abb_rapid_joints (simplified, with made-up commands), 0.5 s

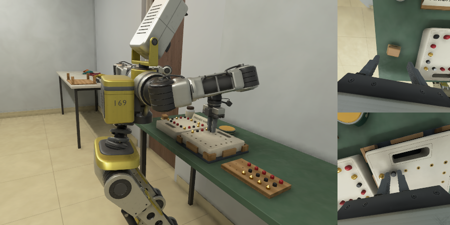R joints 102 8 -109 93 -78 73 -110, 404 25 62, 0 0 -100, 18 -98 0, 20. L joints 78 99 -75 119 93 -92 21, 303 436 109, 0 0 -100, 0 -100 0, 76. Torso joints 350. Base. Camera -187 -879 429, 35 90 -27, 93 -35 5
T_ROB_R: MoveAbsJ [102.5,8.1,-108.8,92.9,-77.7,72.6,-109.7], v10, fine, tool0;
T_ROB_R: g_MoveTo 20.3;
T_ROB_L: MoveAbsJ [78.4,98.6,-74.7,119.1,93.2,-92.4,20.8], v10, fine, tool0;
T_ROB_L: g_MoveTo 75.8;
Set_torso [350.3];
Set_base [0.0,0.0,0.0];

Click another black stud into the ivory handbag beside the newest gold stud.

T_ROB_R: MoveAbsJ [103.5,8.4,-107.9,93.1,-76.7,73.7,-109.9], v20, fine, tool0;
T_ROB_R: g_MoveTo 0.2;
Set_base [0.1,0.0,0.0];
